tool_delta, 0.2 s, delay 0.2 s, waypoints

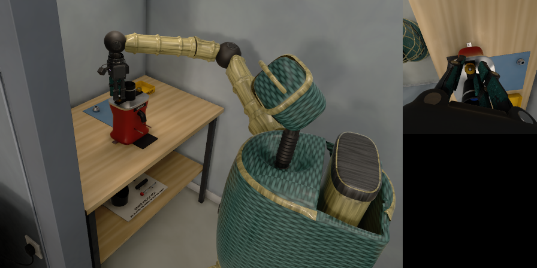R -288 742 1313, 0 100 0, -51 0 86, 31. Base. Camera 991, 6 57 82, 99 -10 0

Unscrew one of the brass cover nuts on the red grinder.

R500500499500500597500 B500500499
